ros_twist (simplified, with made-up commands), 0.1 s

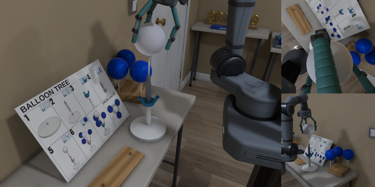R 453 4 1180, 26 12 -96, 96 -1 27, 125. Base. Camera 247 729 1440, 26 -81 -53, -95 -30 -1

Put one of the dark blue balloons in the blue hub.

twist: {linear: {x: 0.000, y: 0.000, z: 0.000}, angular: {x: 0.00, y: 0.00, z: 0.00}}
gripper: {position: 0.128}
cmd_vel: {linear: {x: 0.000, y: 0.000}, angular: {z: 0.00}}
